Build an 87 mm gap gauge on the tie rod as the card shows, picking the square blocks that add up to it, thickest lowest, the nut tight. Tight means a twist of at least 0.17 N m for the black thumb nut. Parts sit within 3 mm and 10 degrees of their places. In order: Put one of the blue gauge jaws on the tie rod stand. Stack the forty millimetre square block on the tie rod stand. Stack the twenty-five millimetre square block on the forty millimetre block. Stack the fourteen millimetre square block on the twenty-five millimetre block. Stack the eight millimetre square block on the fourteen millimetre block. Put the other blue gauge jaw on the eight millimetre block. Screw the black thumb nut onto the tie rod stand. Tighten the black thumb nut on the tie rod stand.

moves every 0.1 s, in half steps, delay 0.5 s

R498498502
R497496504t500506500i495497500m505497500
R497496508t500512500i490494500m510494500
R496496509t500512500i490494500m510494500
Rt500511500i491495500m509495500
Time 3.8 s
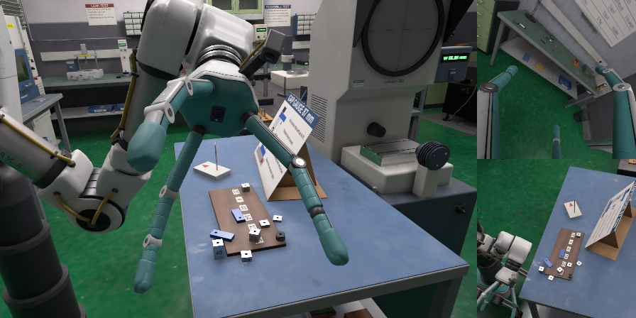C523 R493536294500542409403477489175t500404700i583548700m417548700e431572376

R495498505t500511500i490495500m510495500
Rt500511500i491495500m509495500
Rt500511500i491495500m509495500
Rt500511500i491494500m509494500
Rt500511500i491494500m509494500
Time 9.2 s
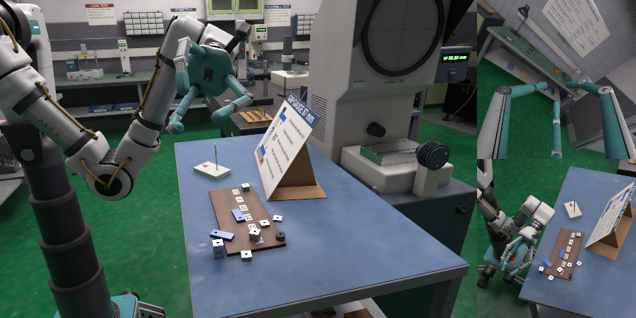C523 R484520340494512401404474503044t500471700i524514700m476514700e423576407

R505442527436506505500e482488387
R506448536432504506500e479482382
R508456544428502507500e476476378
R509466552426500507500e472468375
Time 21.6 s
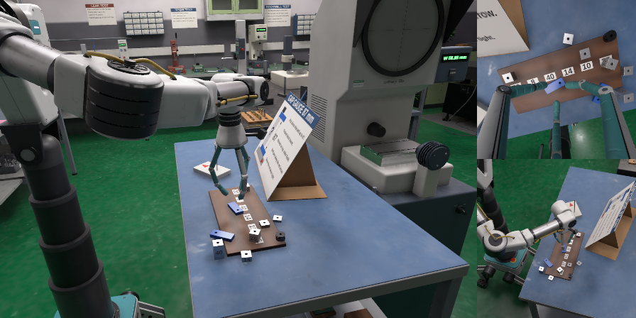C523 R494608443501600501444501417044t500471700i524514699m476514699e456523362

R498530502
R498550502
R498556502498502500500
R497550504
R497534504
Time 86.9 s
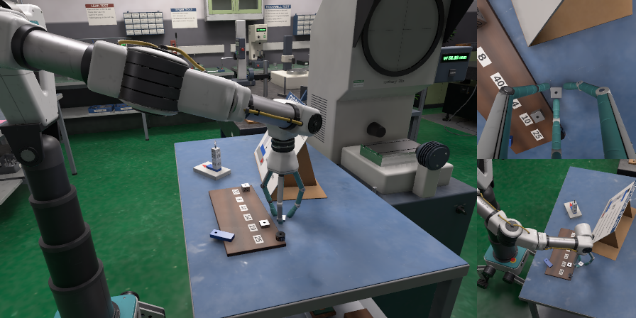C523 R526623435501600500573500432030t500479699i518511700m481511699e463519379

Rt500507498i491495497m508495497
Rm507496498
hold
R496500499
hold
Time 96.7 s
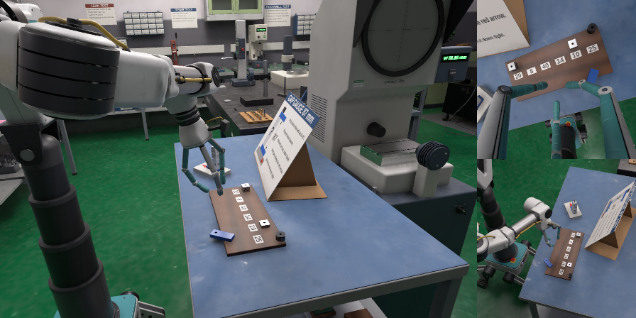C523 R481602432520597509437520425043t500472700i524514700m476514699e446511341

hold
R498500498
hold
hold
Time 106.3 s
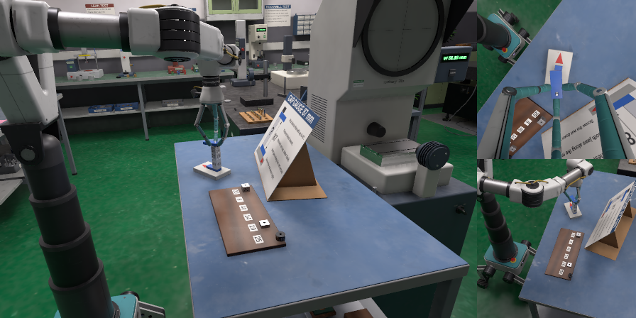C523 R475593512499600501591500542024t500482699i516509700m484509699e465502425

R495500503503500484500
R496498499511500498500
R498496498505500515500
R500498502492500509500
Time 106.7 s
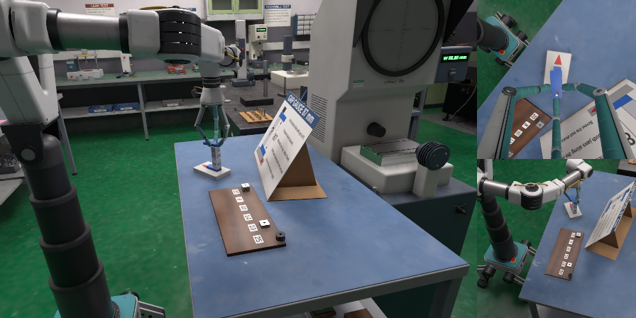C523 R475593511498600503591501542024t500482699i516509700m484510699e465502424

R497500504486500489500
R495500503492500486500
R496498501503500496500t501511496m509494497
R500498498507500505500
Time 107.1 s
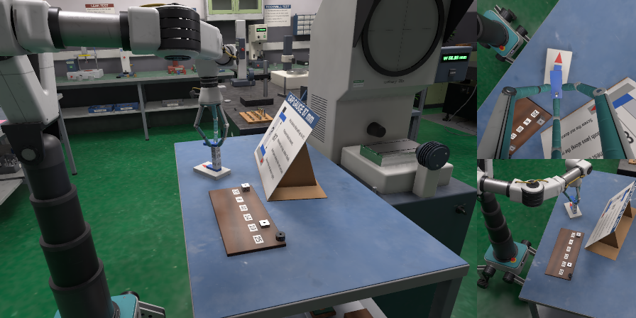C523 R474593512501600502591498542024t500482699i516509700m484510699e465502423

hold
hold
hold
R498500502500502500500
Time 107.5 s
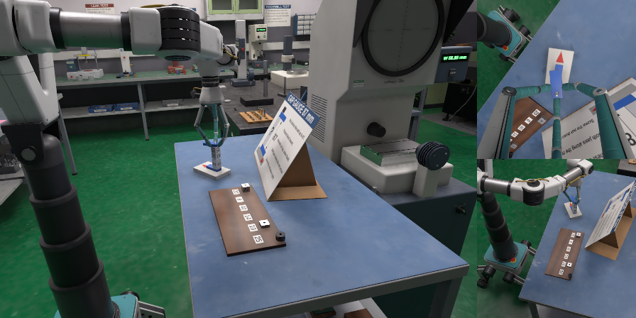C523 R474594512502600498591499542024t500482699i516509700m484510699e464501426

R498502502t501508498i489492496m507496498
Rt500503499i496497499m502499499
Rt500499500i501500500m499500500
Rt500499500i501501500m499501500
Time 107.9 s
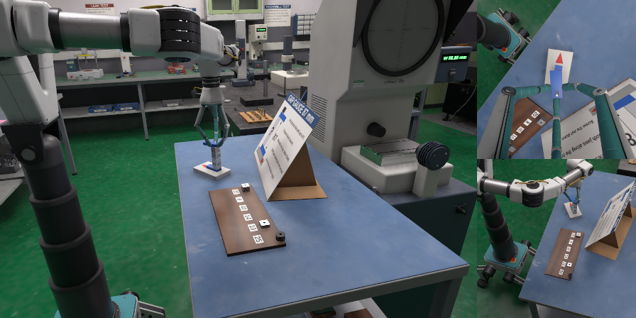C523 R475594512499600501591500542024t500482698i516509700m484510699e465502425

Rt500499500i502501500m499501500
Rt500498500i502501500m498501500
Rt500497500i503501500m497502500
Ri502501500
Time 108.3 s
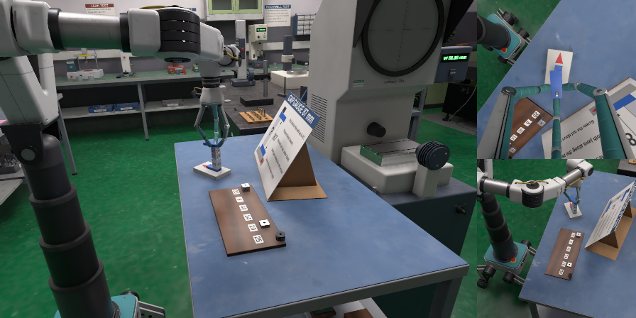C523 R475594512499600501591500541026t500481699i517510700m483510699e465502425

Ri502501500m498501500
Rt500499500
hold
Rt500499500
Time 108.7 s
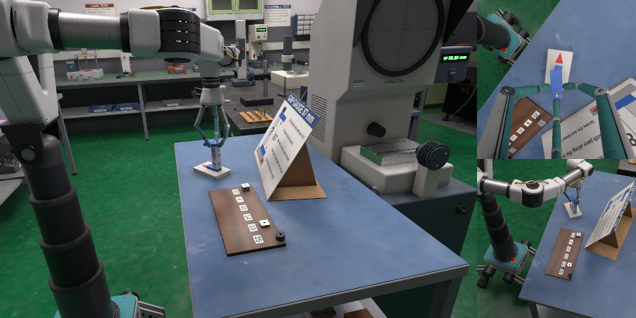C523 R475594512499600501591500541031t500479699i519511700m481511699e465502425

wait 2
R496482501
R498464500
R501434492503502496500
R506418479505504493500t500496500i502502499m497502500
R518436446511506482500i503502499m496502500
R530472412518510471500t500497501
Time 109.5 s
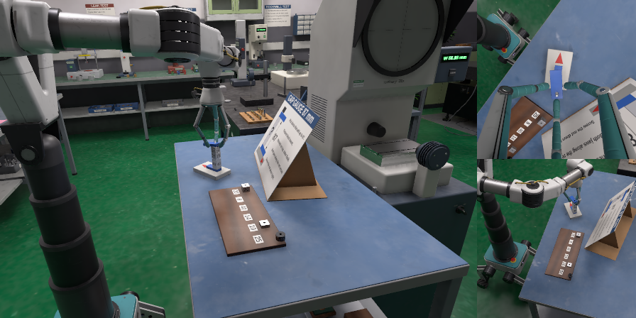C523 R475594512499600501591500541036t500476699i522512700m479512699e465502425

R539504389523514465500i501501500
R542518380525514464500e502478342
R546526372525514466500
R548528369522516467500
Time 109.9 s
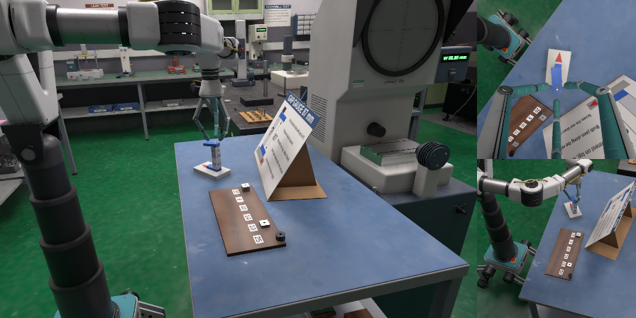C523 R476584510502600503592497540040t500473699i523513699m477513699e467495418

R551532365517516475500
R553532365510518481500
R557532364502518488500
R559532366499518496500
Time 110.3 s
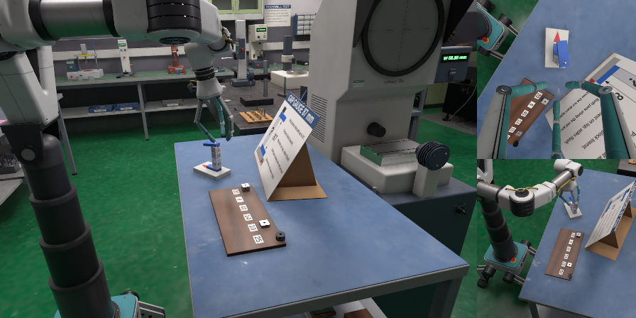C523 R484584492522596515591474531044t500472700i524514699m475514699e468490392

R561534365493518503500
R563536367492518513500
R565540368490518523500e470510440
R566542372490516531500
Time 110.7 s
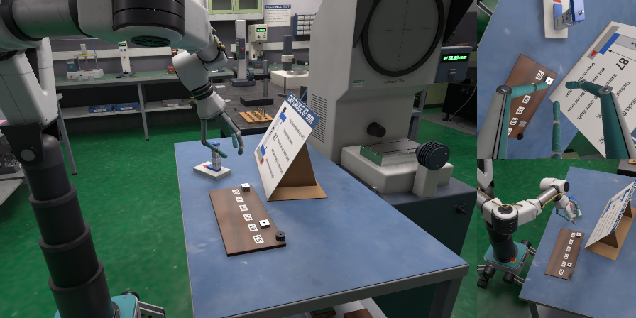C523 R496590466539590520589458518044t500472700i524514699m475514699e463492369

R565544376489516539500
R564544382489516541500
R556542394489514541500
R549536407490512535500
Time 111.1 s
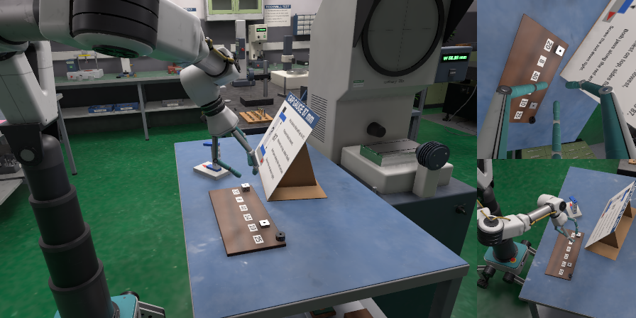C523 R507596443535593513592463510044t500472700i524514699m475514699e457494355

R537526432493508527500
R525516454494506519500
R511508476
R502502490
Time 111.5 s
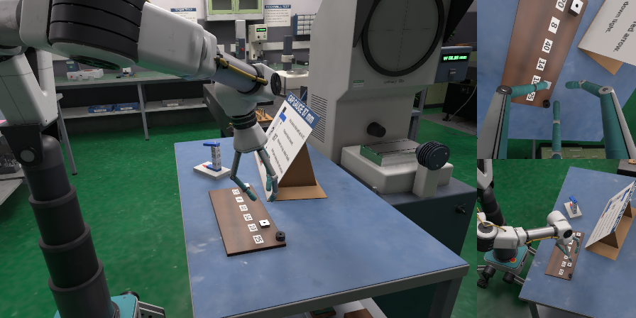C523 R515604424517598505598483504044t500472700i524514699m475514699e456499353

hold
hold
hold
hold
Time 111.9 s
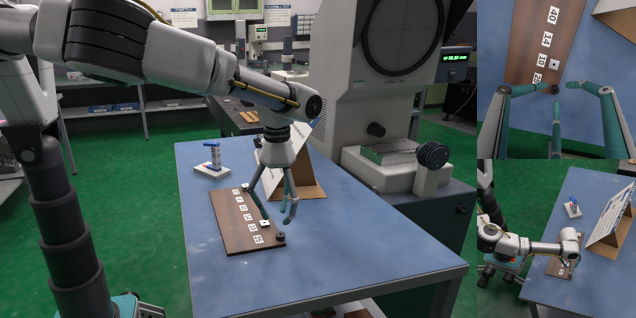C523 R521609412501600501600499499044t500472700i524514699m475514699e458503357

R498506500500504500500
R500514498500508500500
R501530494500512500500
R503538494500514500500
R501542496498512500500
R498538500
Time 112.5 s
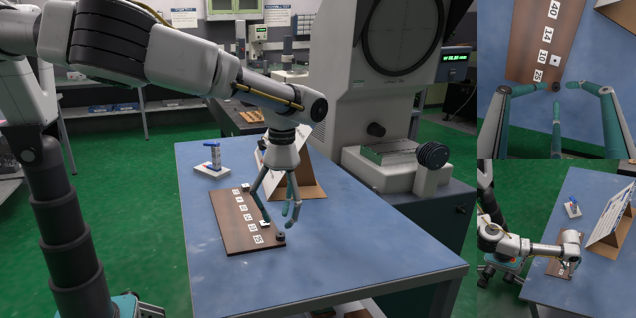C523 R521609411500600500600500499044t500472700i524514699m475514699e458503357

R498528502
R496520501
R498510502500500498500
hold
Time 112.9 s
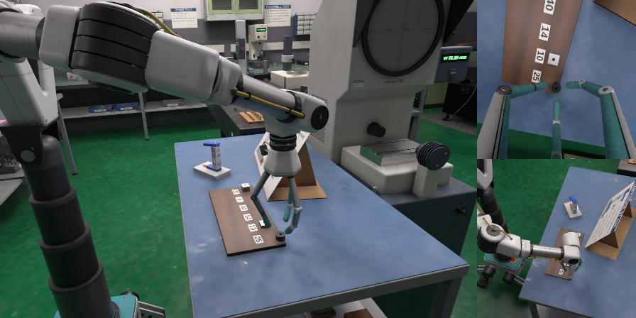C523 R522615410499600500600501491044t500472700i524514699m475514699e458507359

hold
Rt500504499i498499500m502499500
Rt500506499i496498500m504498500
Rt500505500i497498500m504498500
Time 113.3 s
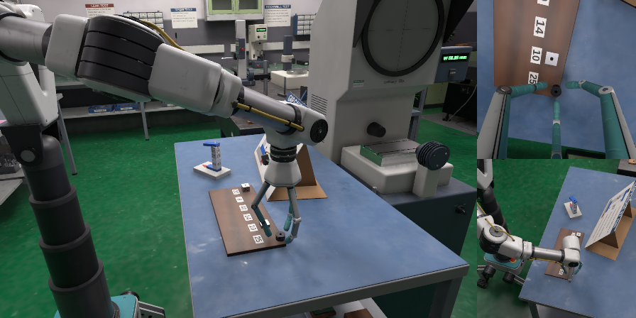C523 R522620410500600500600500490044t500472700i524514699m475514699e458509360

Rt500504500i497498500m504498500
Rt500504500i497498500m504498500
Rt500505500i497498500m504498500
Rt500504500i497498500m504498500
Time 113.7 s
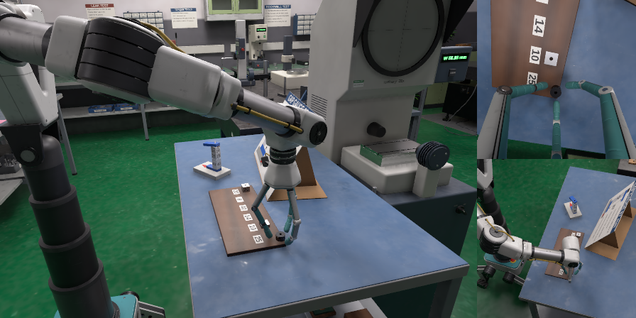C523 R522620410500600500600500490039t500475699i522513699m477513699e458509360

Rt500504500i497498500m504498500
Rt500504500i497498500m504497500
Rt500504500i497498500m504497500
Rt500499500i497498500m499500500
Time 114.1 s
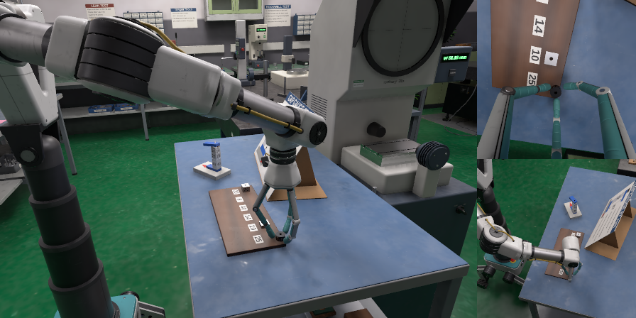C523 R522620410500600500600500490027t500482699i518511699m483510699e458509360

Ri501500500
Rt500505499i496498499m506496498
Rt500510497i491495496m512493496
Rt500506498i494497498m507495498
Rt500506498i493496497m508494497
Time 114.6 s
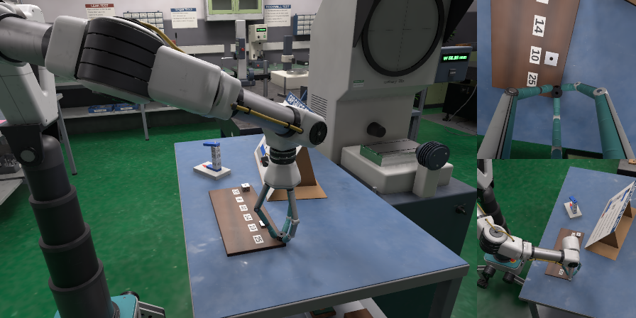C523 R522620410500600500600500490021t500484699i515508699m485509699e458509360

Rt500507498i492495498m510493497
Ri491495497
Rm510493496
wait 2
R496490501
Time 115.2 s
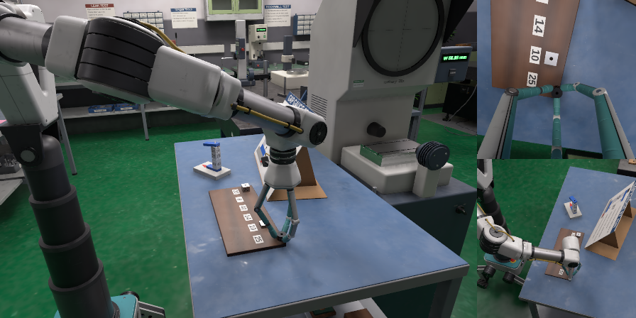C523 R522620410500600500600500490018t500486699i514508699m486509699e458509360

R496478501
R498456500
R497434504e500466490
R494406511501496496500e492446476
R485386526504492491500
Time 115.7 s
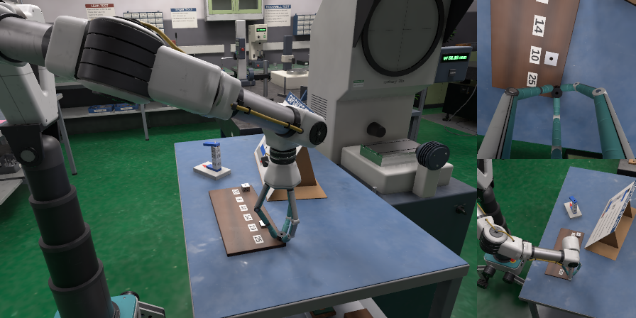C523 R522620410500600500600500490018t500486699i514508699m486508699e458509360

R471396550506482479500
R458422574506474469500
R449450590505468462500
R445462600506464458500
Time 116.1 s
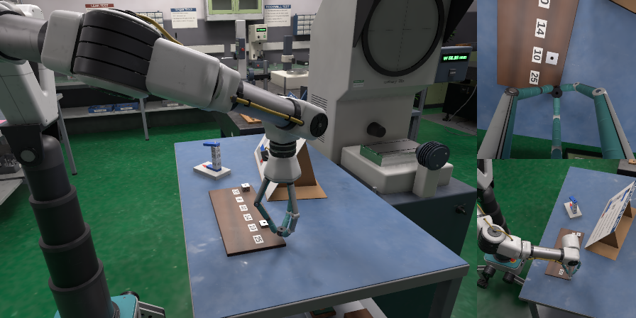C523 R522613410501600500600499490018t500486699i514508699m486508699e458503357

R442466607504460458500i491496497
R440466617503458460500
R435468631500454465500e523476543
R436468639497452473500m511494496e533478565
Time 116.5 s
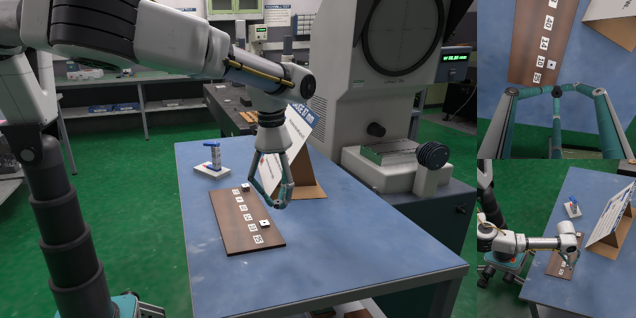C523 R517596420517599504599483503018t500486699i514508699m486508699e455494351

R435468643493450482500
R435470645491450492500
R437474645488450500500
R438478647484452507500
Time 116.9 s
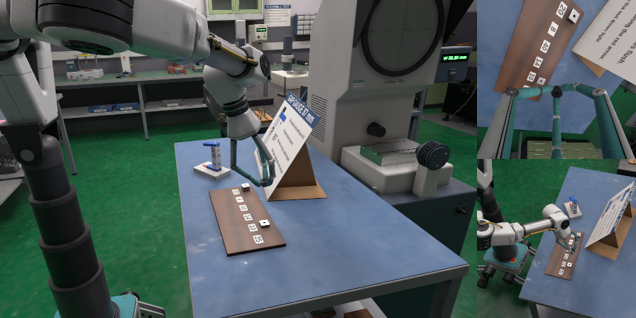C523 R509591440537592512588461525018t500486699i514508699m486508699e456490353

R441484644479456516500
R444490642473458524500
R447494637470462529500
R450496631472464531500
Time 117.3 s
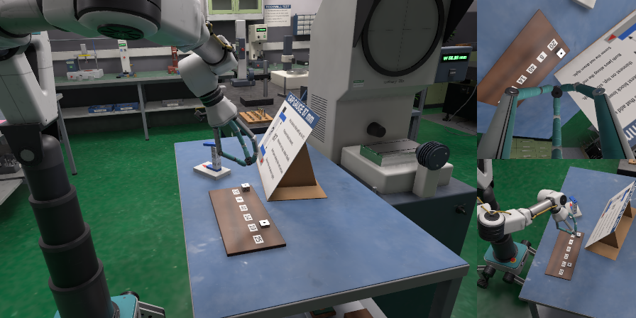C523 R500586461540590519576456548018t500486699i514508699m486509699e463487369

R453496622474466532500
R458496608478468531500
R466498583484476523500
R475498558491484517500
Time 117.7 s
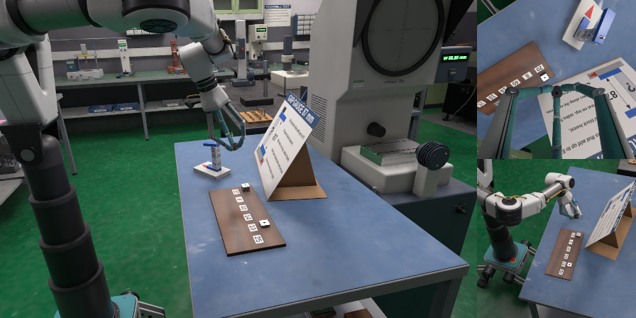C523 R490585485527595515564471571018t500486699i514508699m486509699e468487394

R484498532497490508500
hold
hold
R498498502500500500500
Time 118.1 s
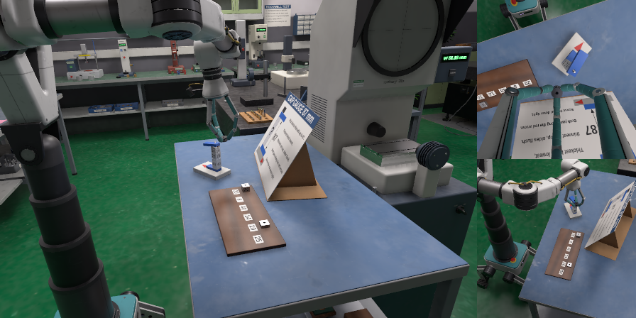C523 R482585504506600503552494585018t500486699i514508699m486509699e467492418

hold
hold
hold
R487502506498500500500
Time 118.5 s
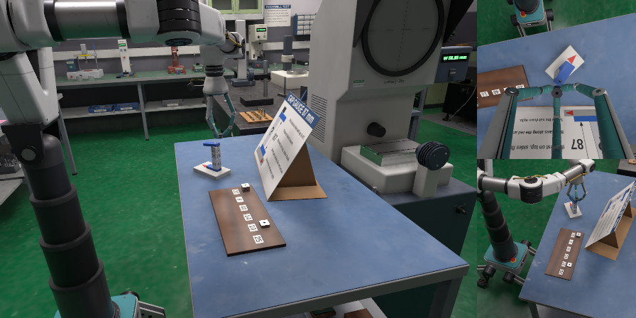C523 R479585510501600501547499588018t500486699i514508699m486509699e466493423

R478504510
R473508513498500498500
R477508512
R484508509
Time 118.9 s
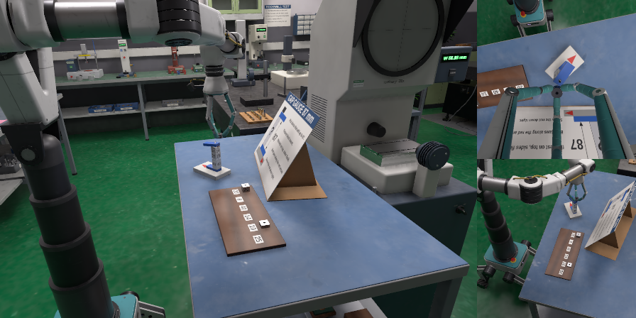C523 R479585510501600501547499588018t500486699i514508699m486509699e466493423

R491508504
R495508503
R496508501i491497497m510493496
R498508502
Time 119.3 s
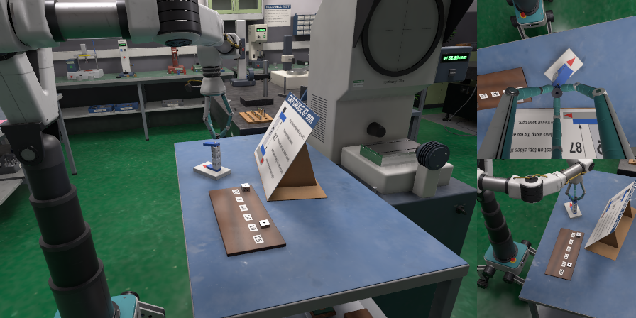C523 R475586511502600500547499588018t500486699i514508699m486509699e465493425

R498506502
R498504502
hold
hold
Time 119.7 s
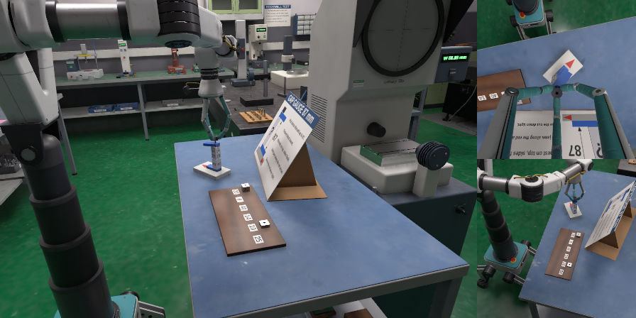C523 R475588512502600500547499588018t500486699i514508699m486509699e465494425

hold
R498500502
R497502504
R497504504
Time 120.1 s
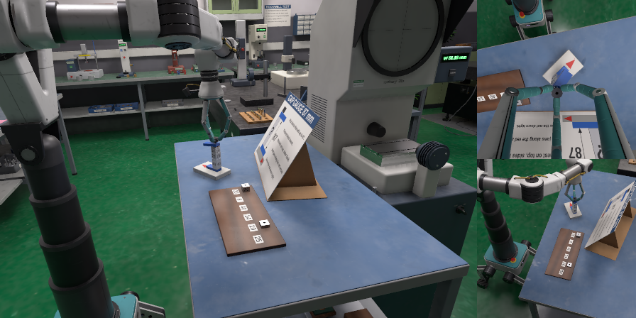C523 R475589512502600500547499588018t500486699i513508699m486508699e465495425

R497504504
Ri492496498m512494496
R497500504500508500500
R497500504500546500500t500509497i490495497m514493495
R497500504500590500500t500510497i489495496m516493494e498494510
R497500506500622500500t500511497i488495496m516492494
